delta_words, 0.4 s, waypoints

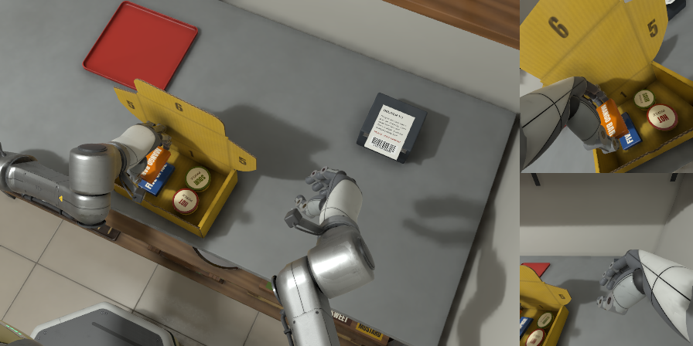R 78 977 349, -45 82 36, 63 1 77, 22, tips 15 32 134, 25 70 136, 6 70 135, -11 70 131. L -240 1148 479, -3 100 4, -48 2 -88, 76, tips 11 -5 134, 25 -97 135, 7 -97 135, -11 -97 131. Base. Camera 1253, -1 93 37, 100 1 0

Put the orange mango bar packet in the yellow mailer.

R right 0 tipaway 0 close 1t500500499i500501500m500500500r500500500 L right 1 down 49 tipaway 0 close 15t498490500i499506500m499502500r500502500 B500500500
